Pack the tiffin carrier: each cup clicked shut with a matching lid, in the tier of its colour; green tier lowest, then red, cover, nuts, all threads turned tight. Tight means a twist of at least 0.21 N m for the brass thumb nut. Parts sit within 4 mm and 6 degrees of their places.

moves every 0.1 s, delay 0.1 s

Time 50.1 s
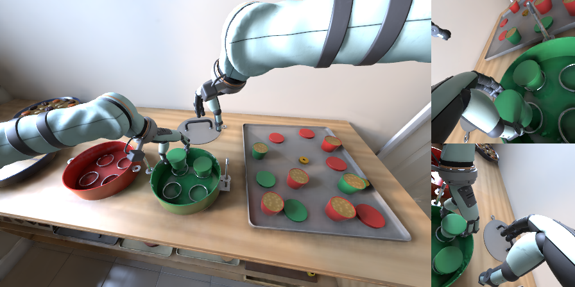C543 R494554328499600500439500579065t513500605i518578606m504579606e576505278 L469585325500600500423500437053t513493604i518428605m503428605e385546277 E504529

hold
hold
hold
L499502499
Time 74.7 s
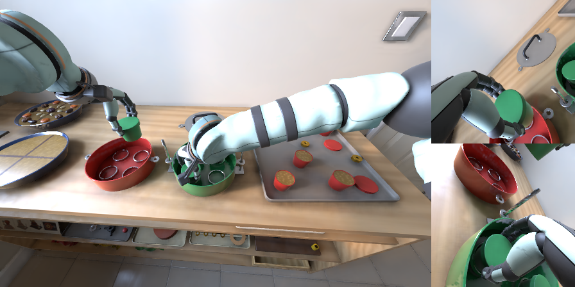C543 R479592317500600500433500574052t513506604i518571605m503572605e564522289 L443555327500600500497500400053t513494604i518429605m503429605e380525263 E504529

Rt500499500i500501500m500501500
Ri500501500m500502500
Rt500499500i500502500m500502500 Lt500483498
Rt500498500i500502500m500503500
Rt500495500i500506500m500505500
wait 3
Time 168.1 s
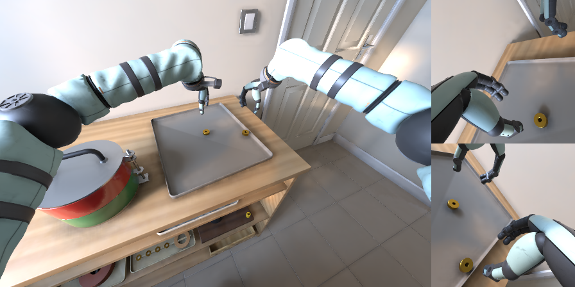C544 R529573369500600500446500584046t513510605i520568605m505569605e582539289 L488573371500600499491499400046t513490605i520432605m505431605e428536299 E504529

R500542499500497500500e499523502 L500542498501488500500
R500533498501497500500 L500533498500490500500
R500523498 L500523498500493500500
R500511498500499500500 L500511498
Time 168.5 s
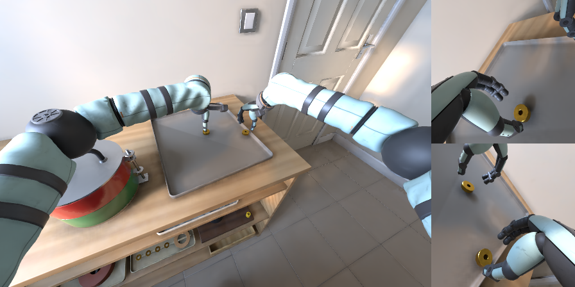C544 R529591369500600500441500581046t513510605i520568605m505569605e584548289 L488591371500600500508500400046t513490605i520432605m505431605e430544300 E504529

L499502498500499500500
L499498499
hold
R500499499t500503500i500497500m500497500 L500499499t500498500i500503500m500503500
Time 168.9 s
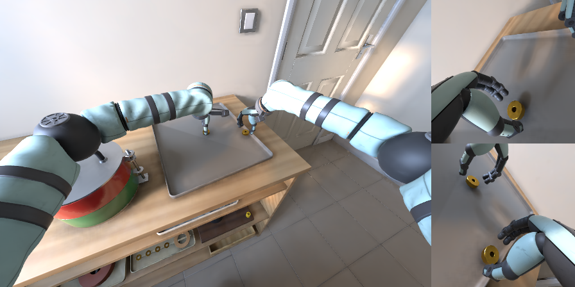C544 R529594369500600500441500580046t513510605i520568605m505569605e584550289 L488595371500600500511500401046t513490605i520432605m505431605e431546301 E504529

R500503498t500505500i500495500m500495500 L500502498t500495500i500505500m500505500
R500507498i500495500m500495500 L500506498i500505500m500505500
R500508498t500505500i500495500m500495500 L501508499t500496500i500505500m500505500
R499507498t500504500i500495500m500495500 L500507499t500496500i500505500m500505500e505503500
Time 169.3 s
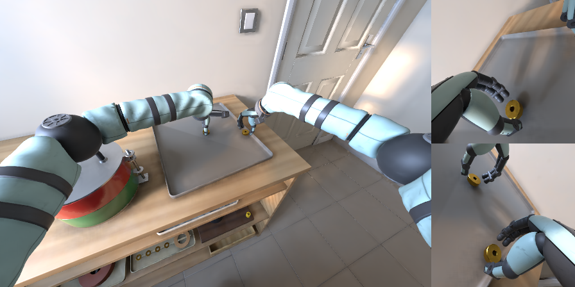C544 R529596369500600500441500580038t513514605i520564605m505564605e584551289 L488596371500600500511500401038t513486605i520436605m505435605e431547301 E504529

Rt500504500i500495500m500495500 Lt500496500i500505500m500505500
Rt500504500i500495500m500495500 L500499498t500496500i500505500m500505500
R500499498t500505500i500494500m500495500 Lt500496500i500505500m500505500
Rt500505500i500494500m500495500 L500499499t500495500i500505500m500505500
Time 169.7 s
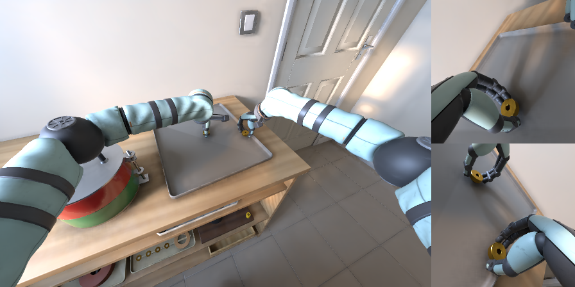C544 R529599369500600500441500580027t513518605i520558605m505558605e583553289 L488599371500600500511500401028t513482605i520442605m505441605e431547301 E504529

Rt500501500i500499500m500499500 Lt500500499i500501500m500505500
Rt500509498i499497499m500497499 Lt500494499i500502499m500502499
Rt501517495i499493497m500494497 Lt501486497i499505499m500504498
R500496498500499500500t502522493i499490497m500491496 L499497498500499500500t502478494i499509497m500507496
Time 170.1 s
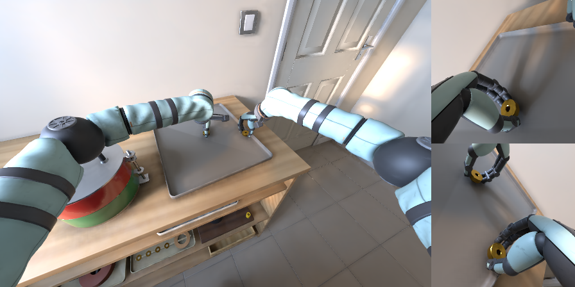C544 R529599369500600500441500580024t513519605i520556606m505556606e583553289 L488599371500600500511500401024t513482605i520444605m505445606e431548301 E504529

R500485497500495500500t502520494 L498485497500496500500m499509496
R501470494500491500500t502520494i498488497m499490497 L497471495500492500500t502479494i498511497m499511496
R505458487500488500500 L494458489500488500500
R509450481500485500500 L491450483500485500500
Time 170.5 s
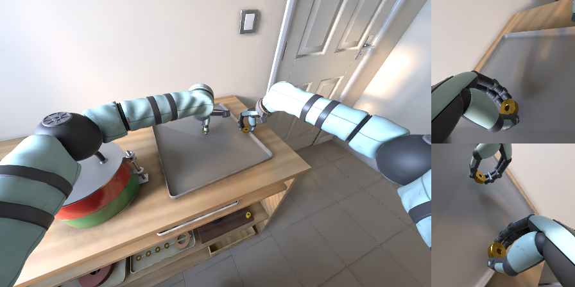C544 R529593368500600500435500576021t513521604i520556605m505556605e584550289 L487594370500600500517500402021t513479604i520445605m505444605e431544300 E504529

R510448479500483500500 L490448480500484500500m500510496
R510449479500482500500 L489448481500484501500
R509449479500482500500 L488449481500484501500
R509450479500483500500 L488450482500484500500
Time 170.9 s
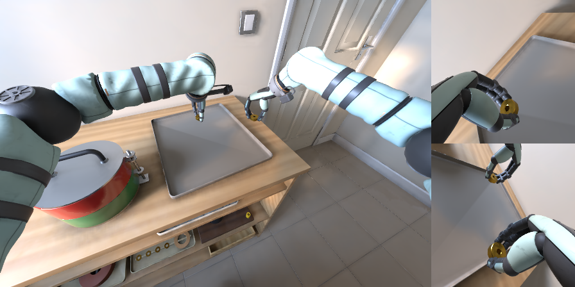C544 R533572361500600501419500558021t513521604i520555606m505555605e589543287 L483572363500600500539500408021t513479605i520445605m505445605e430531299 E504529

R508459482499486500500 L491458484499487500500
R506469487499490500500 L493469488499490501500
R503483493 L496483493
R500494497500498500500 L498493498500498500500
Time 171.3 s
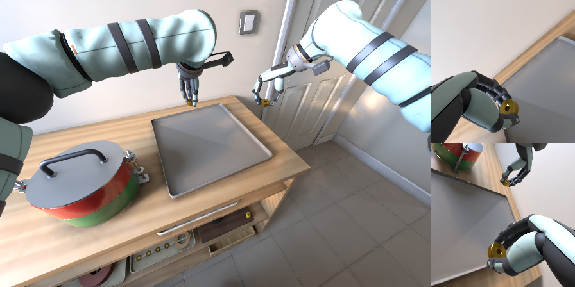C544 R537555354500600500408500540021t513521604i520555606m505555605e590536285 L479555357500600500557500418021t513479605i520445605m505445605e430519295 E504529

L499498499
Lt501480493
B500500501
B496504508
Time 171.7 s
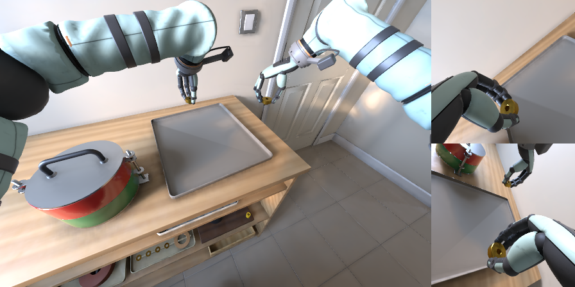C544 R537554353500600500408500538021t513521604i520555606m505555605e590535285 L479554356500600500558500419021t513479605i520445605m505445605e431517294 E504529

B488510522
B480516537
L493496495 B473521550
B467525560
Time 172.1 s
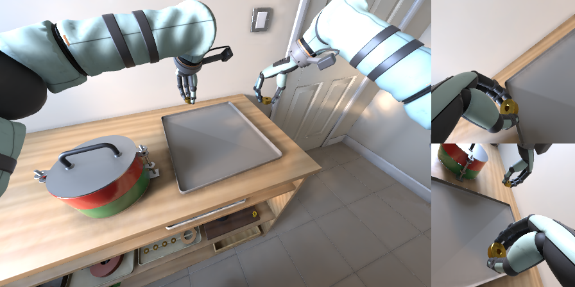C544 R536554352499600500408499538021t513521604i520555606m505555605e588535284 L478554356500600500558500419021t513478604i520445605m505445605e428517292 E504529

B463528567
B461529570
B462528568
B465526563
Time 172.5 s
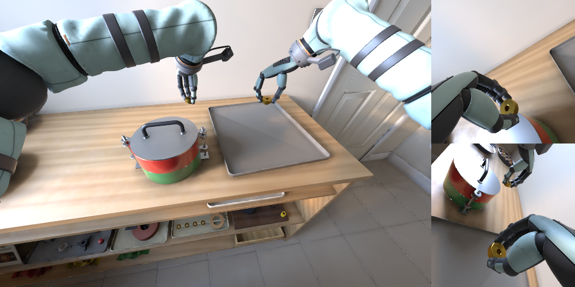C544 R537554353500600500408500538021t513521604i520555606m505555605e591535284 L479554356500600500558500419021t513478604i520445605m505445605e431517294 E504529

B470523555
B477518544
B485513529
B493506514
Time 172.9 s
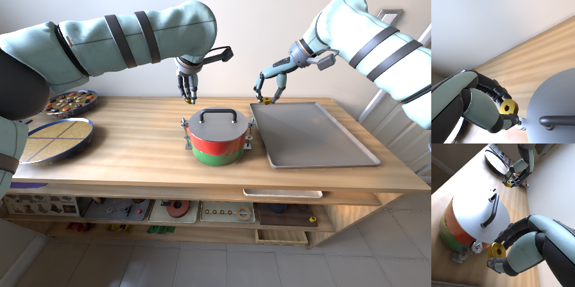C543 R537554353500600500408500538021t513521604i520555606m505555605e591535286 L479554357501600500558500419021t513478604i520445605m505445605e432518295 E504529

hold
Lt500480494
hold
hold
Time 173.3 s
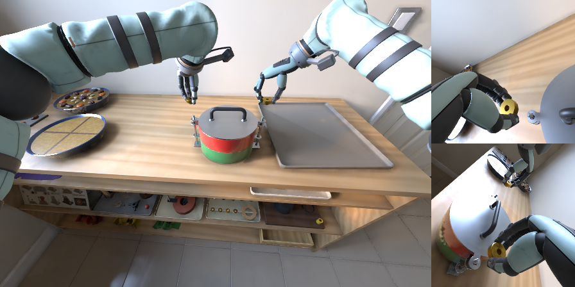C544 R537555353500600500408500538021t513521604i520555606m505555605e590535285 L479554357500600500558500419021t513479604i520445605m505445605e431518294 E504529

hold
hold
hold
hold
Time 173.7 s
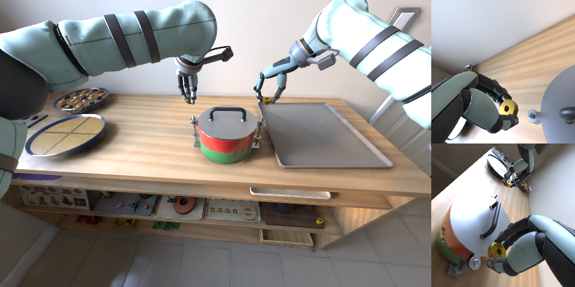C544 R537554353500600500408500538021t513521604i520555606m505555605e590535285 L479554357500600500558500419021t512479604i520446605m505445605e431517294 E504529

hold
R499500499500496500500 L499499499500496500500
R499501499500492500500 L498501500500492500500
R500504499500488500500 L498504501500488500500
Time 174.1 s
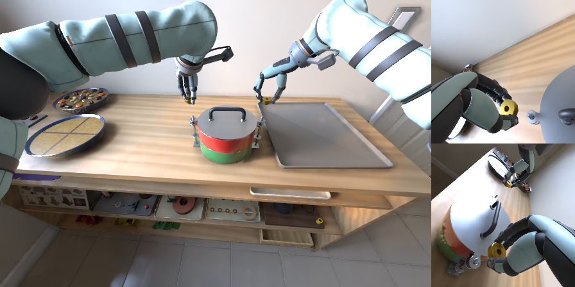C544 R537554353500600500407500536021t513521604i520555606m505555605e589535285 L479554357500600500560500420021t511479604i520446605m505445605e431517294 E504529

R500506500500485500500 L499505501500485500500
R500506500500484500500 L500506500501484500500
R499506498500484500500 L500506498501484500500
R499506497501484499500 L499506498500484500500t503479494
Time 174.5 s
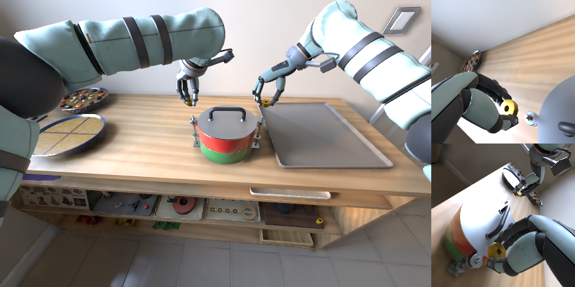C544 R537557354499600500401499516021t513521604i520555606m505555605e584537288 L479557358500600500575500434021t511479604i520446605m505445605e437516294 E504529

R499505498501484499500 L499505498500485500500
R499504498500487500500e474503508 L499504498500488501500
R499502497500492500500e480504507 L499503498500491500500
R499501497500496499500 L500501499500495500500
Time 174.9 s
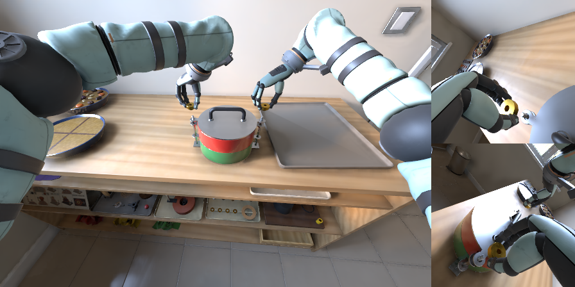C544 R537560354499600500400499493021t513521604i520555606m505555605e576538291 L479560357500600500588500452021t512479604i520446605m505445605e444516294 E504529

L500498498
hold
L499498498
hold
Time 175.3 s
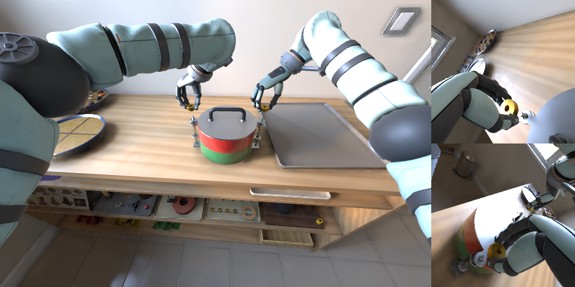C544 R537561354500600500401500489021t513521604i520555606m505555605e574539291 L479561357500600500590500456021t512479604i520446605m505445605e446517294 E504529

hold
L499499498
hold
hold
hold
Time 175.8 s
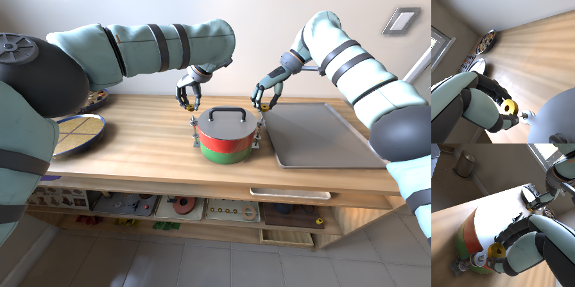C544 R537561354500600500401500489021t513521604i520555606m505555605e574539291 L479561357500600500590500456021t512479604i520446605m505445605e446517294 E504529

R500504497 L498503499498500495500
R500509496 L498508500496500491500
R500510497 L499509500
R500507498e496510502 L499508499
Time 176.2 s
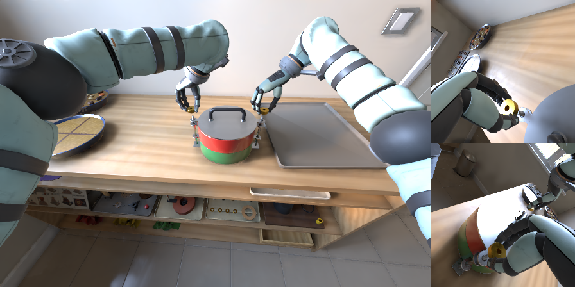C544 R537564354500600500401500489021t513521604i520555606m505555605e575541291 L478564358507600496590492456021t512479605i520446605m505445605e443518295 E504529

R500505497e496509502 L500505498500500499500
R499504497 L500503498
R500503498 L499503498
R500503498 L499504498
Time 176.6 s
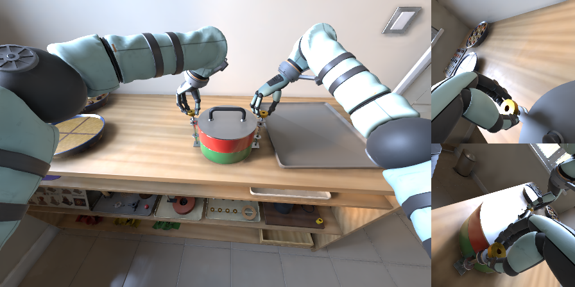C544 R537567354500600500401500489021t513521604i520555606m505555605e576544291 L479567358508600496590491456021t512479605i520446605m505445605e442520296 E504529

R500505498 L500505498
R500505498 L500505499
R500503498 L499502499
L499501499
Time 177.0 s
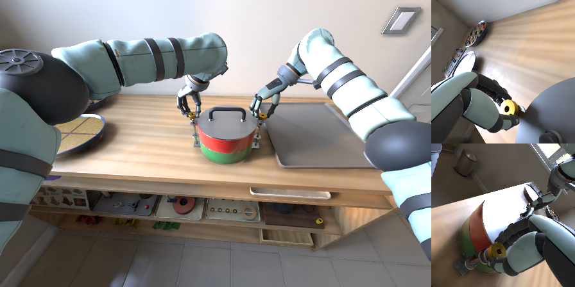C544 R537569354500600500401500489021t513521604i520555606m504555605e576546292 L479569358508600496590491456021t512480605i520446605m505446604e442521296 E504529

hold
Lm500508497
Rt501518495m501491496 Lt502479494i499508498m500507498
R500501498500504500500t501515496i499490497m501493497 L499501499500504500500t502481495i499507498
R500501498500509500500t501513496i499491497m501494497 L500501499501509500500t502482495m500506499
R500500498500520500500t501513497m500494498 L500501499502520499500t501483495i499506498m500505499
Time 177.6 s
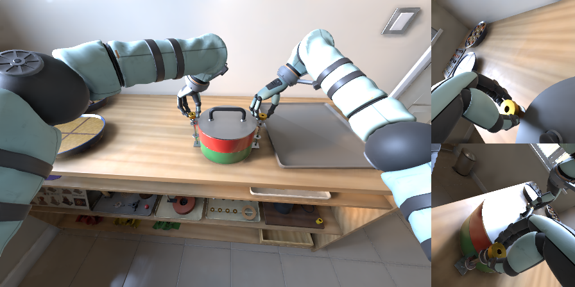C544 R537569354500600500400500492021t512521605i520555606m505555605e577546292 L479569358508600496588491454021t513480605i520447605m505446604e442521297 E504529

R500500498500532500500t503513497 L500501499502532498500t501484496
R501500499500542500500t504519495i498491497m499492497 L501501499503542498500t501485496i500505499m500504499
R501500499500549500500t505520495i498490497m499491497 L502501499503548498500t501483495i499506498m500505498
R500500498500551500500t505519495 L502501498503551497500t501482495i499507498m500506498
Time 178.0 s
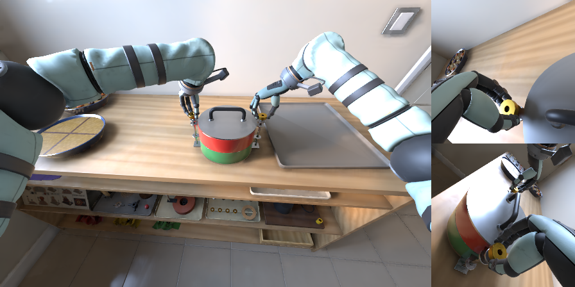C544 R537569354500600500406500535021t510521604i520555605m506556605e590550287 L479569358508600496560492421022t513480605i520446605m505446605e428524297 E504529

R500500498500551501500 L502501498504552497500t501482495
R500500499500551501500 L502500498504551497500t501481495i499509498m500508498
R500500498500551500500 L502500498504551497500t502480494
R500500498500551500500t506518495 L502501497504551497500i499509497
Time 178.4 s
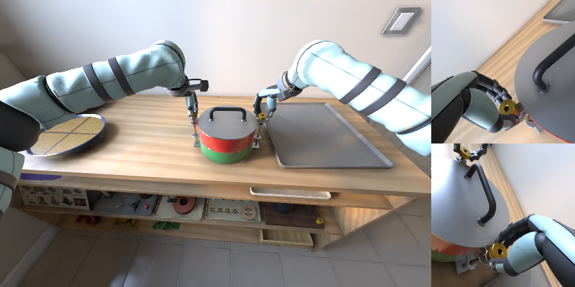C544 R537569354500600500457500590021t511521604i520555605m505556605e598544283 L480569358508600496489496401021t512479604i520446605m505445605e412535295 E504529

R500500498500551500500 L502501497505551497500t503481494i499508497
R500500498500551500500t506516496 L502500497505551497500t503483495
R500500498500552500500 L502500496504552498500i499507498
R500500498500552500500 L502500496504552498500t503482495
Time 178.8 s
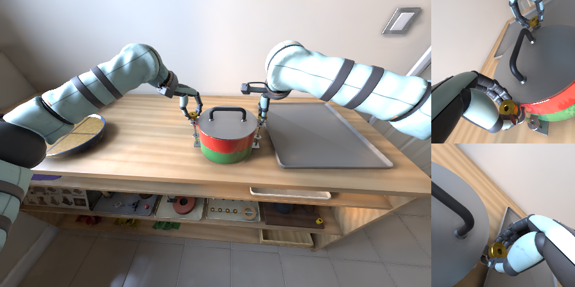C544 R537569354500600499531501595021t512522604i520556605m505556605e589534286 L480569357508600496423503436021t512479604i520446605m505444605e409546294 E504529

R500500498500551499500 L502500496504551497500i498508498
R500500498500551499500 L502500496504551497500
R499500498500548499500e442486503 L501500496504548498500
R499499498501530499500 L502500496503531498500e548491507
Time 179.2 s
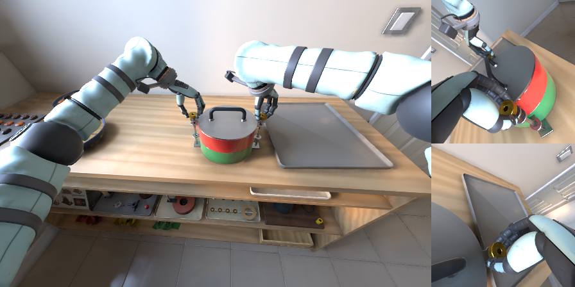C544 R537569354499600499589501546021t513521605i520555605m505555605e570524289 L479569357508600496401508507021t512479604i520446605m505444605e424548300 E504529

Lt503484496i499507498
L502500495
Rt503516496i498489497m500492497 Lt502484496i500506498m500507497
Rt503515496 Lt503484496i500505498m500506497
